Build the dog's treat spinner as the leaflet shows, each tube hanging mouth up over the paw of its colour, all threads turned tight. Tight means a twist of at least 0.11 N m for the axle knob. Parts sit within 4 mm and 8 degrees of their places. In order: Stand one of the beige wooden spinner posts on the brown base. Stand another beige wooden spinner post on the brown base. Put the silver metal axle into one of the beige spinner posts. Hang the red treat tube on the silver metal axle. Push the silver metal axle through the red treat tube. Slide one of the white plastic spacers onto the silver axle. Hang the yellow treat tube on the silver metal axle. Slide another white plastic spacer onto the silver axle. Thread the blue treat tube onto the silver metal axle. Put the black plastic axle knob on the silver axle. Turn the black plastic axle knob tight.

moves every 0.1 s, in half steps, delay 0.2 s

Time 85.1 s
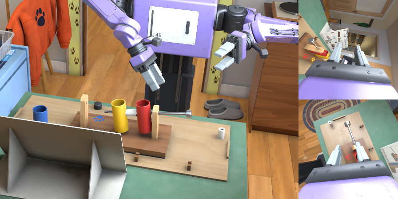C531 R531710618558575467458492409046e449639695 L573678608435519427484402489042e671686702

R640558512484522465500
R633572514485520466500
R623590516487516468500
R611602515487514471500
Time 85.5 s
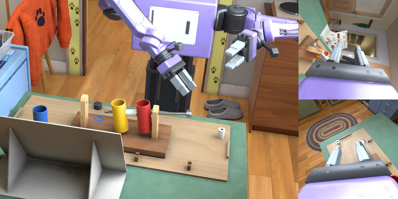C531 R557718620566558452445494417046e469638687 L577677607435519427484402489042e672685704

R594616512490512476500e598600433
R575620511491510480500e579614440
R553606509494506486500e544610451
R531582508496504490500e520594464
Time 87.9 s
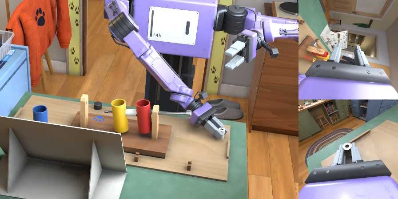C531 R587759619571538440435500424023e490679668 L577677607435519427484402489042e672686704

R500458500
R499452499
R500462500
hold
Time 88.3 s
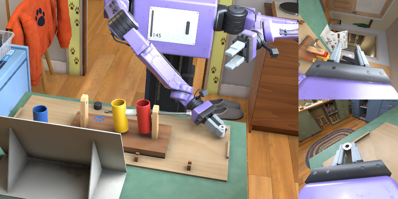C531 R587754619571538440435500424023e489675669 L577677607435519427484402489042e672686704

R500492500
R500498500
hold
hold
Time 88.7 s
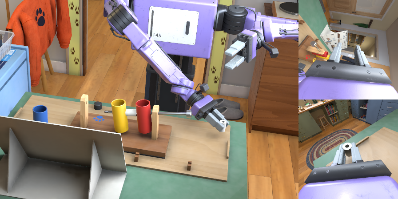C531 R587750619571538440435500424023e488673669 L577677607435519427484402489042e672686704

R490472502492498506500
R479444502481494515500
R460416501464490529500e505392535
R443404501450486541500e510372554
R432406502440484551500e517372566
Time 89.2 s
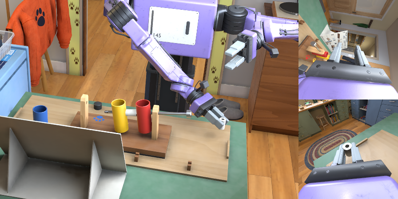C531 R585744619570537439437491423023e488663672 L577677607435519427484402489042e672686704

R426418502436482555500e519386573
R424432502438482557500e510408568
R424444502438482557500e506426561
R422452500439484558500e498440554
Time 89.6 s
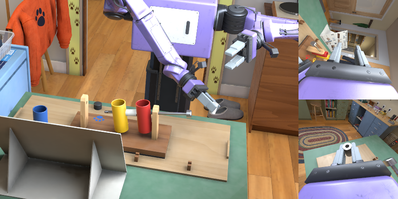C531 R573728620566535433455447428023e490642683 L577677607435519427484402489042e672686704

R424458502439484561500e498450551
R424464502441484562500e494458544
R424468502441486562500e492464540
R422474503442486564500e484472531
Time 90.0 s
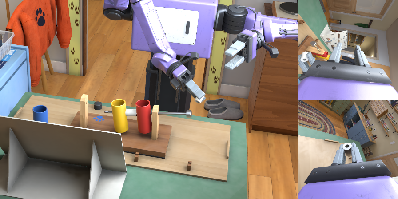C531 R559720620561531427486414451023e490633693 L577677607435519427484402489042e672685704

R422480503443488565500e485476530
R421482502445488566500e488478527
R422484503448488566500e492480526
R422486503449490568500e498482526
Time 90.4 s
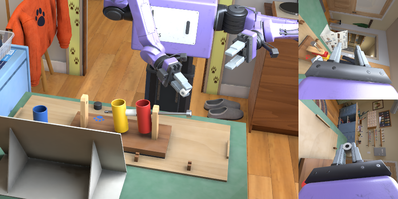C531 R546715621556528422526405485023e487628698 L577677607435519427484402489042e672685704

R422490503451492569500e493488519
R424494502449492570500e489492514
R424496502452492570500e489496509
R422500503454492572500e497498506
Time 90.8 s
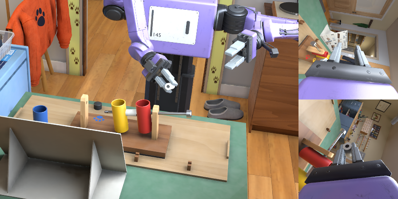C531 R532713621550524417563424516023e486625702 L577677607435519427484402489042e672685704

R422502503454494572500e499498501
R422504503455494573500e498502496
R422508503456496575500e500506492
R421512505459496574500e498508484
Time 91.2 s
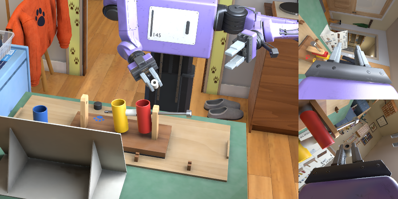C531 R518713622544520413587465536023e485625702 L577677607435519427484402489042e672686704

R421516505461498576500e509514479
R422518503461498576500e504518473
R422522503462498577500e496524466
R421528505464500579500e495530459
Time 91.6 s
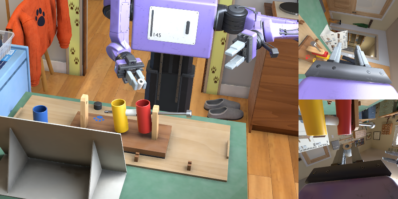C531 R504715623538517409590517540023e485627699 L577677607435519427484402489042e672685704

R421534505464500579500e492536453
R421542505466502579500e493548446
R422550503468502580500e483556440
R424562505469504578500e479570433
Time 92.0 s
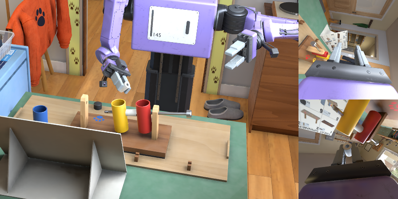C531 R490720623532512406569565532023e484633691 L577677607435519427484402489042e672686704

R427572504472504576500e488584428
R441572504477504561500e497586436
R458562504485502544500e490572452
R477540503492502526500e485544472
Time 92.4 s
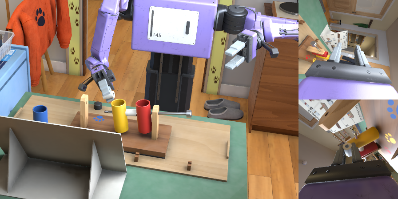C531 R477731624525508404532593516023e482647679 L577677607435519427484402489042e672686704

hold
hold
hold
hold
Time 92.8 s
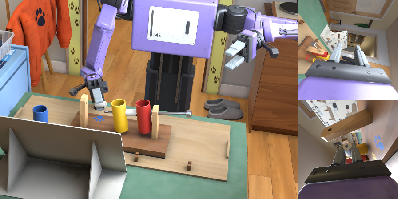C531 R473738624523507403517598511023e480652676 L577677607435519427484402489042e672685704

R497504483
R494506466
R492508453
R492508451501502501500
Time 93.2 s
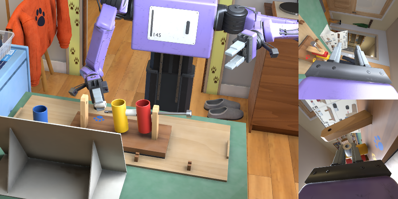C531 R473738623523507403517598511023e479653676 L577677607435519427484402489042e672685704

R499506460
R505502474
R512500487
R517498494
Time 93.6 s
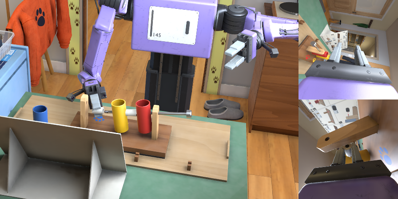C531 R472739615522507403517598511023e479654675 L577677607435519427484402489042e672685704

R524496495
R530496495
R534494494
R532494495
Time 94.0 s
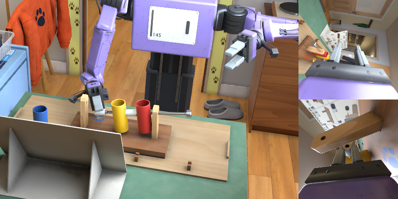C531 R475739614522508403516598511023e481653675 L577677607435519427484402489042e672685704

R524496498
hold
hold
hold
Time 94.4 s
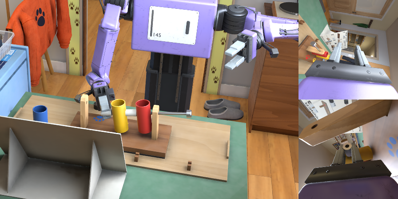C531 R480738613522508403516598511023e483652676 L577677607435519427484402489042e672685704

hold
R500500500500500500520
hold
hold
hold
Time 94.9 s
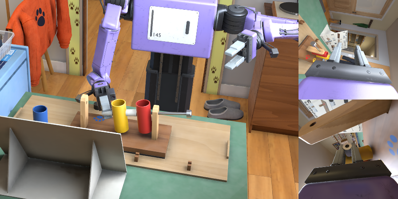C531 R480738613522508403516598511043e483652676 L577677607435519427484402489042e672685704

R500498503 L500500500499500499508
R503496525 L496506499496506490500
R508492549e487488507 L491516497490516479500
R508488563e472480512 L484526496482528466500
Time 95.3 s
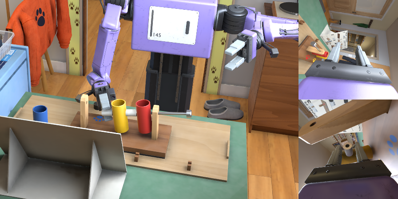C531 R480738614522508403517598511043e483652676 L577677607434519427482402490050e672685704

R506480561501500496500e469470518 L480536495475540457500
R494460538512500484500 L476542493468546453500
R482440513525504468531 L474546492464552451500
R467430494536508454500 L474548495461554454500
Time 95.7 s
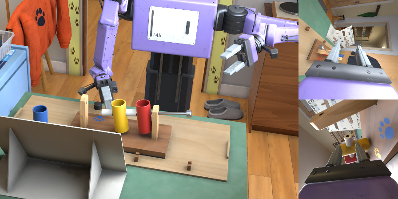C531 R481735624522509403519597514043e478646680 L574683606426527439460409509050e670687699

R459434488545514444500 L474548495459556456500
R452444487551518438500 L474548495458556460500
R447456486554522438500 L474550495457558461500
R447466486552526439500 L477552495455560466500
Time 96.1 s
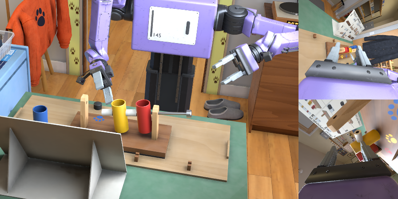C531 R475723622521526406549580534074e470628698 L569691605417536458446428545050e667689691

R447474486552530442500 L477554495454562470500
R447480486552534442500 L479558493454562476500
R449484487553538445500 L477560495454562478500e461528449
R446488487551542447500 L477562495454564484500
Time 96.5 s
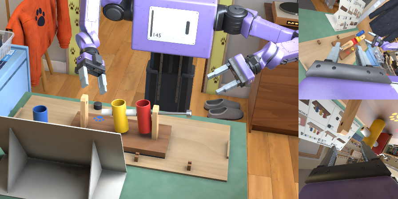C531 R466718620520548414580544542074e458623715 L565701604412543479459455579050e662693682

R445492489551546449500 L477564495454566487500
R445496489550550454500 L479572493456564491500
R446498490550552456500 L481576493459560494500
R449502490549554458500 L486570495466550498500
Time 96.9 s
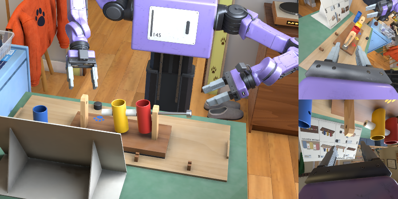C531 R456716617516566427597504525074e437630724 L561713603412548501491483598050e653697673

R452504490549556461500 L491558497476536499500
R450506491547560465500 L496536499486520500500
R450506491546562469500
R449510490543566472500
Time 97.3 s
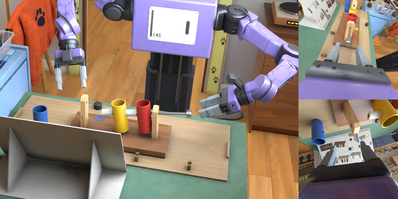C531 R447717615512582444596477487074e434633721 L559723602415550514516499599050e647700667

R449512490542566476500
R447516488542568479500
R446520490541570484500
R446524490539572488500
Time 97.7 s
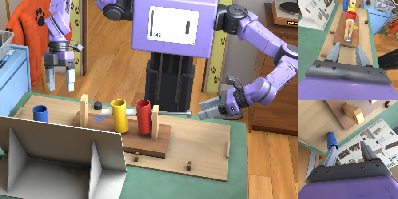C531 R438719614508593464578472444074e441633710 L559724602415550515517500599050e646700667

R447530491541572492500
R449538490538572495500
R452544490534568499500
R460546492528556502500
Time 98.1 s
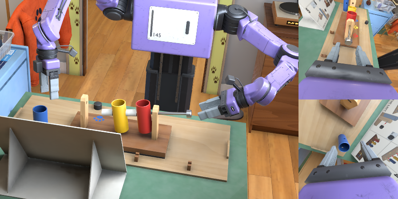C531 R428724612503599486543486411074e448639695 L559724602415551514517500599050e647700667

R470542496521542504500
R483528498511524503500
hold
hold
